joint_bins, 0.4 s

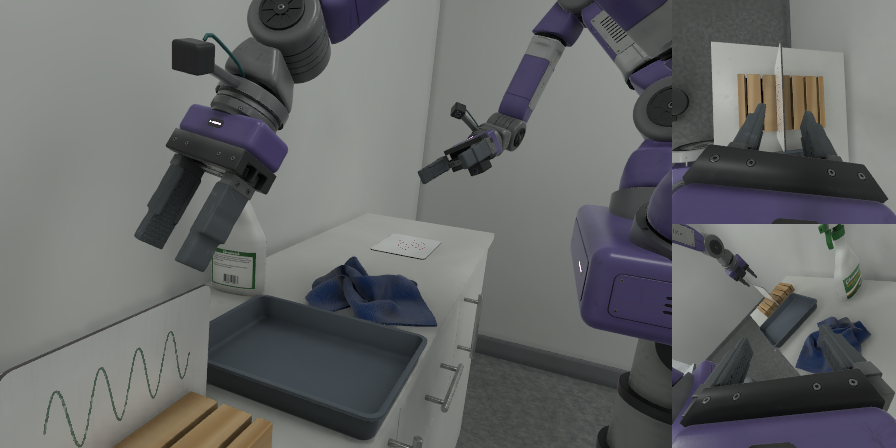R joints 23 27 -4 133 76 57 40, 387 -111 257, 35 88 -33, 79 -47 -41, 94. L joints -16 44 -55 97 165 -22 71, 499 469 220, 20 49 -85, 97 -20 11, 50. Torso joints 315. Camera 214 767 338, 39 -89 -23, -91 -42 7

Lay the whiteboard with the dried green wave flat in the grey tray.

128 128 128 128 128 128 128 255 149 144 150 85 127 74 160 136 128
